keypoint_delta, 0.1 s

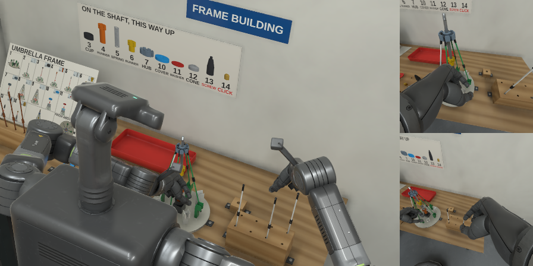R 245 865 971, -43 87 26, 52 0 86, 5, tips 15 33 124, 15 61 126, 6 43 74, -10 40 66, -22 39 60. L 32 1080 1134, 61 79 -2, -1 -2 -100, 6, tips 16 -32 125, 16 -62 126, 6 -44 73, -10 -41 66, -22 -39 59. Base. Camera 1247, 4 59 80, 100 -6 0

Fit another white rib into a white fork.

R500500500502501504498501496t500499500i500500500m500500500r500500500l500500499 L545510497503492473511493481t500501500i500500500m500500500r500500500l500500500
